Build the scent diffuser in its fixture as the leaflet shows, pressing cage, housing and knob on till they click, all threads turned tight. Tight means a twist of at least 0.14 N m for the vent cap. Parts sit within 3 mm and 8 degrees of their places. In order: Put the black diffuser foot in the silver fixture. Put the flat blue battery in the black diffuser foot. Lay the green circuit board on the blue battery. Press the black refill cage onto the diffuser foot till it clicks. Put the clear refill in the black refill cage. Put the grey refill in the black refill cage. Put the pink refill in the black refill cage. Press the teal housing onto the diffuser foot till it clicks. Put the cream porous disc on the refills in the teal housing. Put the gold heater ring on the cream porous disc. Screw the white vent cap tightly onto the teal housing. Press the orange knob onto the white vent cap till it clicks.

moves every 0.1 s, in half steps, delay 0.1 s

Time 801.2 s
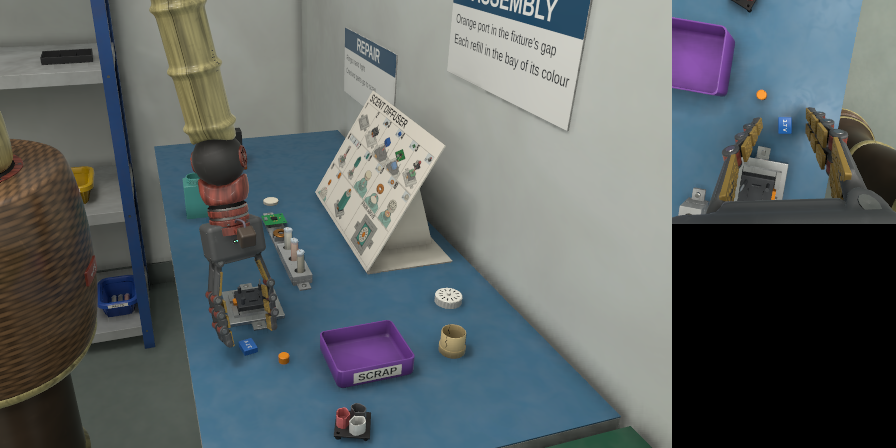C527 R466655463514596476413500450068e427487477

hold
hold
R498500500
hold
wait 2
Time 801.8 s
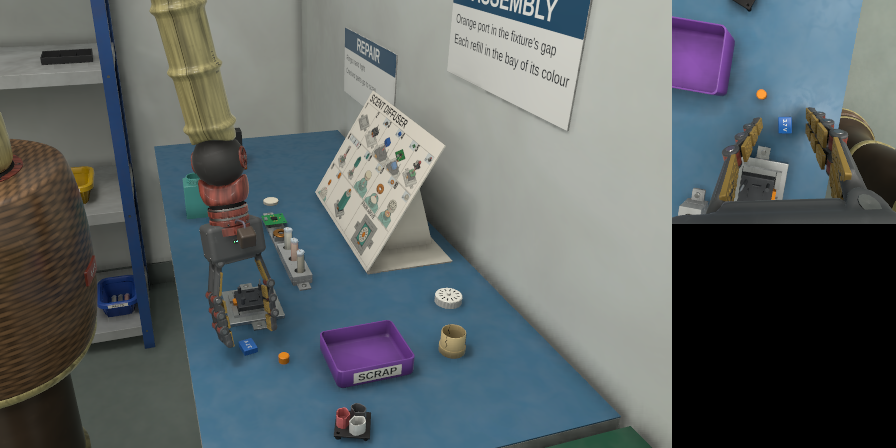C527 R466655463514596476413500450068e427488477

R496512498500502500467
R494524500500506500500
R494526500500506500500
R498516500
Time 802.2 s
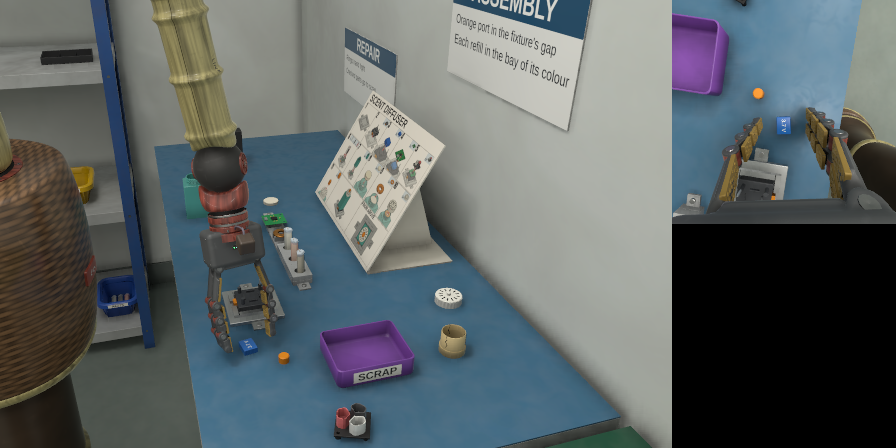C527 R465658463513596476412500453068e428490477

R498508498
R498502498
hold
hold
